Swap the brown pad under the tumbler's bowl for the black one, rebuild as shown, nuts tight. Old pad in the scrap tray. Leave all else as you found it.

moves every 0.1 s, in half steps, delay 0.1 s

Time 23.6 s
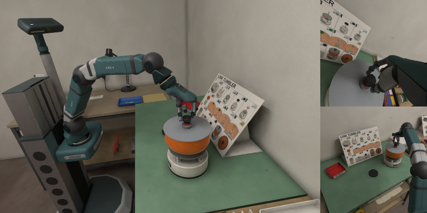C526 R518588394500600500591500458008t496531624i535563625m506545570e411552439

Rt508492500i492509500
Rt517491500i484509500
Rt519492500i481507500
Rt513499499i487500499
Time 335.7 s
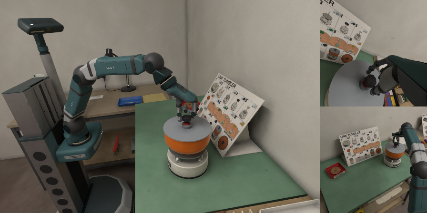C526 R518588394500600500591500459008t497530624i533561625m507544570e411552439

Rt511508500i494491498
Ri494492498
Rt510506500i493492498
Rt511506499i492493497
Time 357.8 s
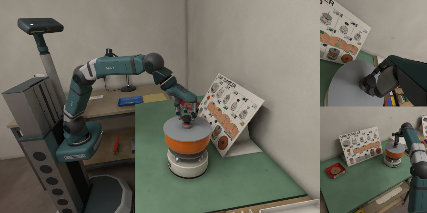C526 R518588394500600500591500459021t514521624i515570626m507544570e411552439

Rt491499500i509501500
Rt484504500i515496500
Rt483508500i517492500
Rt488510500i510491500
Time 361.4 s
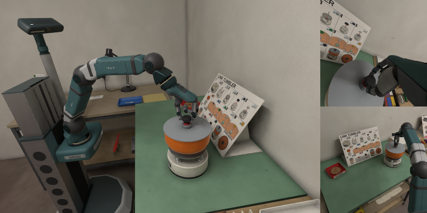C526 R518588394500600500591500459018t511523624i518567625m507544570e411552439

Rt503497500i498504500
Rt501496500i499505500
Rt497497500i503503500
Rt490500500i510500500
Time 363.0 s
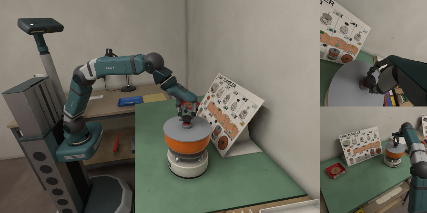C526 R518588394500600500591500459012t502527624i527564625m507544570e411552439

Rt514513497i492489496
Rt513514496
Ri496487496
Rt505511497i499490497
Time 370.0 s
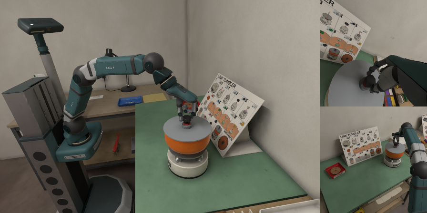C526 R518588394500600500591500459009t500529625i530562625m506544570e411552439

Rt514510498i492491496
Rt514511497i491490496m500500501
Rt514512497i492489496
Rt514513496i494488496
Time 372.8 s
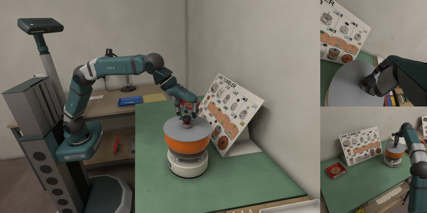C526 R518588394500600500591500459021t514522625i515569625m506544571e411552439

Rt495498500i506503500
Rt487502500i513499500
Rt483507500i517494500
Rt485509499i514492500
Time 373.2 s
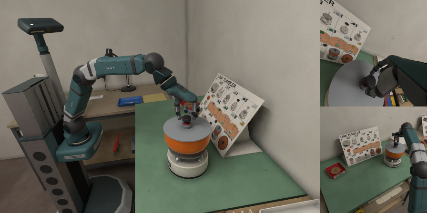C526 R518588394500600500591500459021t503521625i528570625m506544571e411552439

Rt494511500i505490500
Rt504513500i496488498
Rt511515499i492485496
Rt513510500i493489497
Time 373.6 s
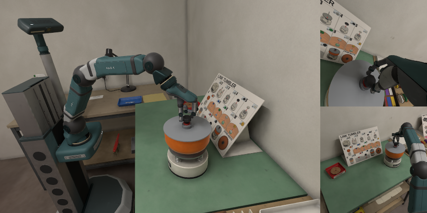C526 R518588394500600500591500459006t497531625i532560625m506544571e411552439

Ri493490497
Rt512507499
Rt513508499i492491496
Rt515509498i491491496
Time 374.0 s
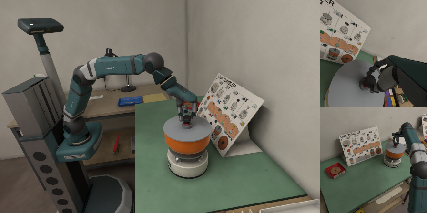C526 R518588394500600500591500459009t499529624i529562625m506544571e411552439

Rt516510497i491491495
Rt517511497i492490496
Rt516513497i493489496
Rt515514497
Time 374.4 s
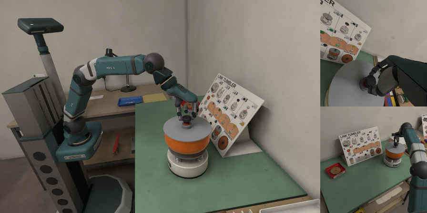C526 R518588394500600500591500459016t506524624i519566625m506544571e411552439

Rt509499500i495502500
Rt508497500i497505500
Rt507496500i498506500
Rt499497500i503504500
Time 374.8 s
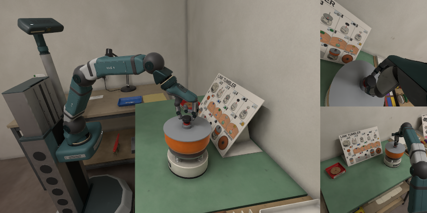C526 R518588394500600500591500459022t514521625i515571625m506544571e411552439

Rt490500500i510500500
Rt484505500i516495500
Rt483509500i516491500
Rt490510500i509491500
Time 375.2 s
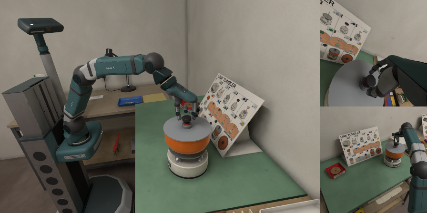C526 R518588394500600500591500459018t499523625i530568625m506544571e411552439

Rt501512500i500489499
Rt509514500i493487497
Rt512514499i492486496
Rt513508500i494490497
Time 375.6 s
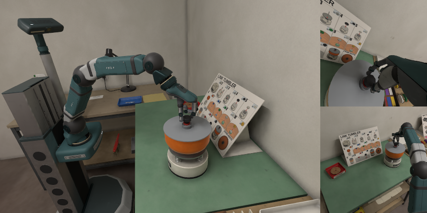C526 R518588394500600500591500459006t497532625i531560625m506544571e411552439

Ri493491496
Rt514508499i492491496
Rt515508498i491491495
Rt517509498i492491496
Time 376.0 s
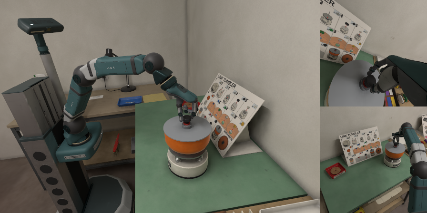C526 R518588394500600500591500459008t498530624i527562625m506544571e411552439

Rt519509498i492491496
Rt520511498i493490496
Ri494490497
Rt519513498i496489497
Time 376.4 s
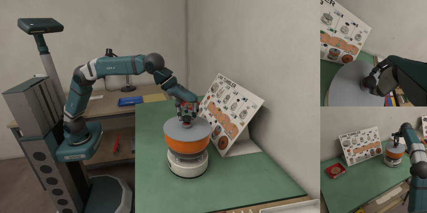C526 R519588395500600500591500459014t501526623i519565625m506544571e411552439

Rt515496501i496505500
Rt514493501i497507500
Rt510494501i500507500
Rt497498500i507502500
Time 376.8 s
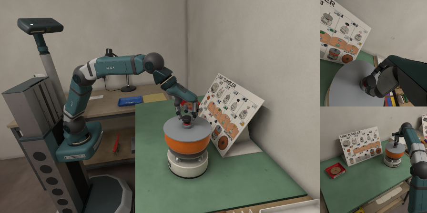C526 R518588395500600500591500459023t514520624i516572625m506544571e411552439

Rt486503500i513497500
Rt482508500i516492500
Rt487510500i512491500
Rt497511500i504490499
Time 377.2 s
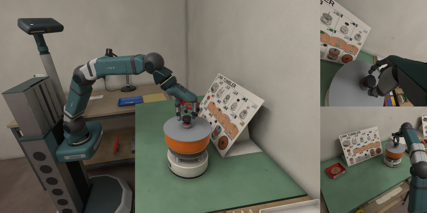C526 R518588394500600500591500459015t496525625i532566625m506544571e411552439

Rt507513500i496488498
Rt511514499i492486496
Rt513509500i493490497
Ri493491497
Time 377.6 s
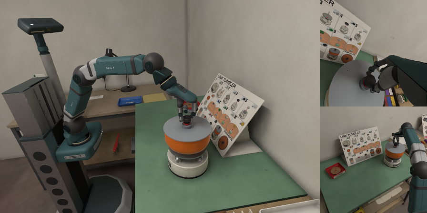C526 R518588394500600500591500459006t498532625i531560625m506544571e411552439

Rt513508499i493491496
Rt513507498i492491496
Rt515508498i491492496
Rt517508498i491492496
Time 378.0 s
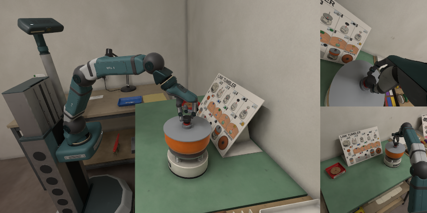C526 R519588395500600500591500459010t498529623i526562625m506544571e411552439

Rt519510498i492491496
Rt519512498i493490497
Rt519513498
Rt515511498i497490497
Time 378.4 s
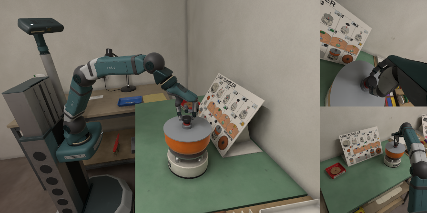C526 R519588395500600500591500459015t501526623i518566625m506544571e411552439

Rt514504500i498497499
Rt513496501i498505500
Rt508495501i498506500
hold
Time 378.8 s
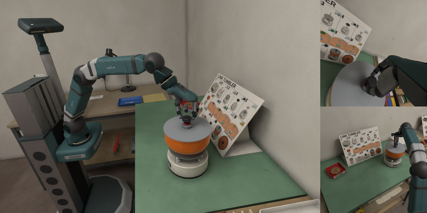C526 R518588395500600500591500459021t514522624i516570625m506544571e411552439

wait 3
Rm500500501
Ri500501500m500500502
Rm500500502
Rt500496499i500506500m500500502
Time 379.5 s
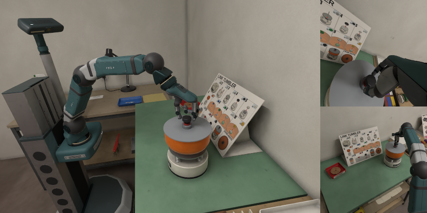C526 R518588394500600500591500459025t515519625i515573625m506544572e411552439

R500498500t500484499i500517500
R500496500t500473500i500528500m500500501
R500486500t501473499i501526499m500499501
R500474500
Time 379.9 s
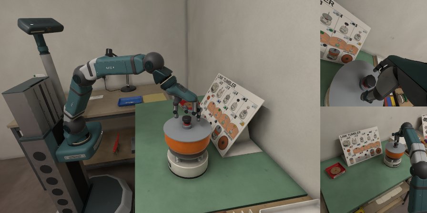C526 R518587394500600500591500459063t515495625i515600625m506544574e411552439

R500456500i500505498
R498444501
R492442502
R487446506i500501500
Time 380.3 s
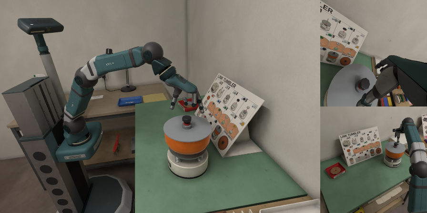C526 R518576394500600500591500459072t515488623i515605623m506543574e413554438

R472450511
R457454518
R444452522
R438452524
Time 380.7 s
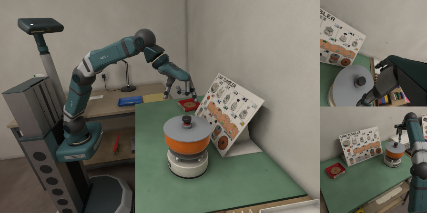C526 R510566398500600500591499459072t515488623i515606624m506543574e407550440

R444458522
R454466519501502502500
R470478512
R483486506
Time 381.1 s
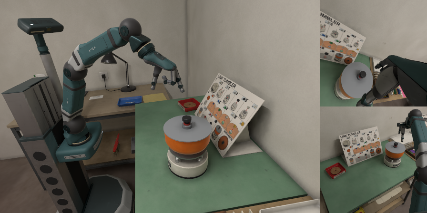C526 R500559401500600500591500458072t515488623i515606624m506543574e399545444

R492494502500500500500
hold
hold
hold
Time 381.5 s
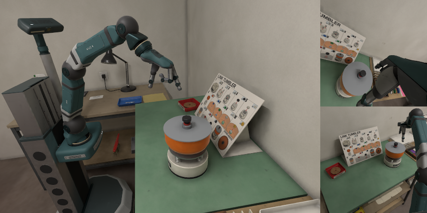C526 R499558402500600500591500458072t515488623i515606624m506543574e398545444

hold
hold
hold
hold
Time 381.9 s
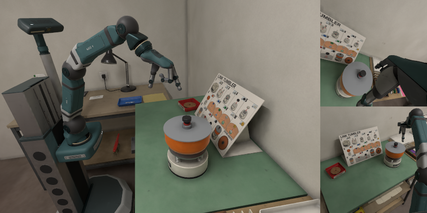C526 R499558402500600500591500458072t515488623i515606624m506543574e398545444

hold
hold
hold
hold
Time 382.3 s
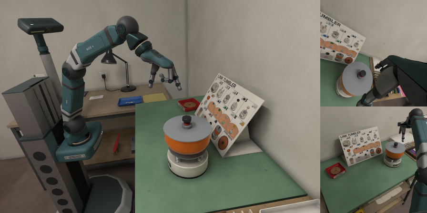C526 R499558402500600500591500458072t515488623i515606624m506543574e398545444

done
